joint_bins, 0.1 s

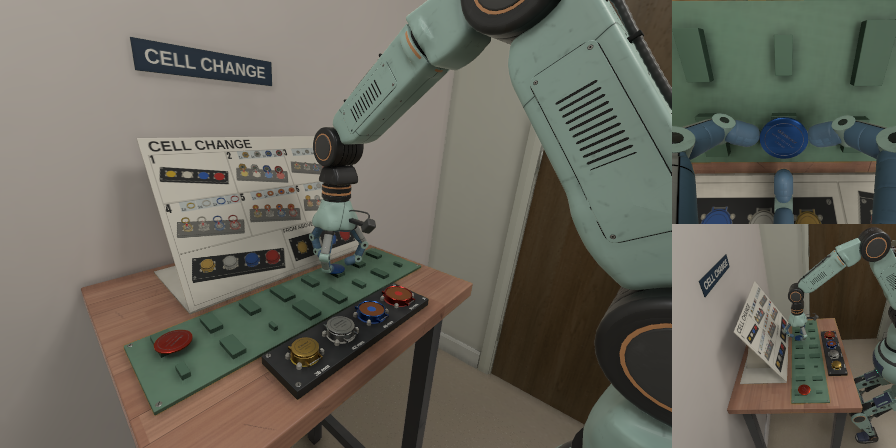R joints 4 15 102 1 51 -64, 457 -33 883, 1 0 -100, 51 86 1, 47, tips 0 -32 132, 27 16 132, -28 16 132. Torso joints 155. Base. Camera 27 396 1179, 67 -67 -31, -70 -71 3

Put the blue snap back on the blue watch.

128 128 128 128 128 128 85 128 128 128 128 128 128 128 128 128 128 128 128 128
